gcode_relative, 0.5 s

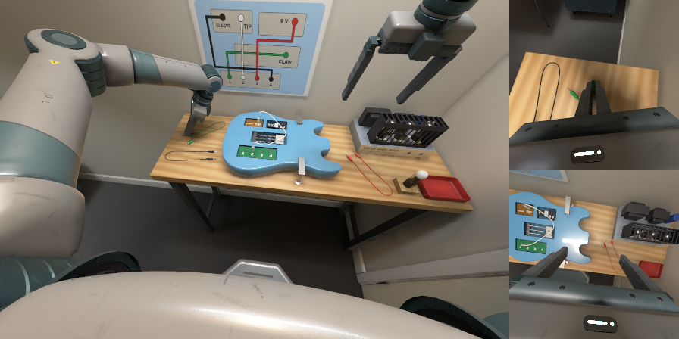R 576 -245 283, 21 0 -98, 0 -100 0, 128. L 654 369 17, -17 52 -84, 95 31 0, 9. Base. Camera 127 8 534, 57 7 -82, 12 -99 0

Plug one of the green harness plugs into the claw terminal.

T1 G91 G1 X0.0 Y0.1 Z0.0
T2 G91 G1 X-1.3 Y-19.9 Z83.0 A-9.5 B1.8 C-1.7 S0.0
